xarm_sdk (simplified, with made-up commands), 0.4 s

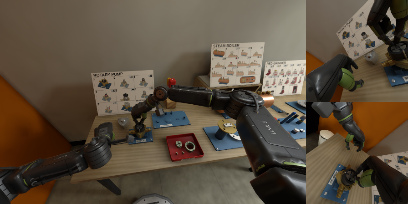R 469 15 110, 0 7 -100, 9 99 7, 0, tips 15 40 124, 16 54 126, 6 45 62, -10 43 56, -22 42 50. L 430 158 87, 33 7 -94, -92 -20 -34, 23, tips 14 -20 125, 15 -74 125, 7 -44 74, -10 -40 66, -21 -39 60. Base. Head -8 40. Camera 107 -11 560, 76 -11 -65, -14 -99 0
right.set_servo_cartesian([469.1, 15.3, 109.5, 175.8, -0.7, 174.9])
right.set_gripper_position(0)
right.move_thumb(14.8, 39.7, 124.2)
right.move_index(16.3, 53.7, 125.6)
right.move_middle(6.5, 45.1, 62.3)
right.move_ring(-10.0, 43.2, 55.8)
right.move_little(-21.9, 41.8, 50.4)
left.set_servo_cartesian([430.4, 158.1, 87.2, -160.0, 0.0, -77.6])
left.set_gripper_position(207)
left.move_thumb(14.5, -20.2, 124.6)
left.move_index(14.8, -73.5, 125.3)
left.move_middle(6.7, -43.7, 73.7)
left.move_ring(-9.7, -40.3, 66.0)
left.move_little(-21.4, -39.3, 59.6)
base.move(0.0, 0.0, 0.0)
head.move(-7.9, 40.2)

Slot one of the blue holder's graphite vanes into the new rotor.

right.set_servo_cartesian([468.8, 15.8, 107.7, 175.8, -0.7, 175.9])
right.move_thumb(16.8, 47.7, 121.2)
right.move_index(18.3, 45.7, 122.6)
right.move_middle(6.5, 45.1, 62.2)
right.move_ring(-10.1, 43.5, 55.7)
right.move_little(-21.6, 41.8, 50.3)
left.set_servo_cartesian([430.1, 158.2, 87.4, -160.0, 0.1, -77.6])
left.set_gripper_position(206)
left.move_thumb(14.6, -20.1, 124.6)
left.move_index(14.8, -73.6, 125.3)
left.move_middle(6.7, -43.6, 73.8)
left.move_little(-21.2, -39.2, 59.2)
base.move(0.0, -0.1, 0.0)
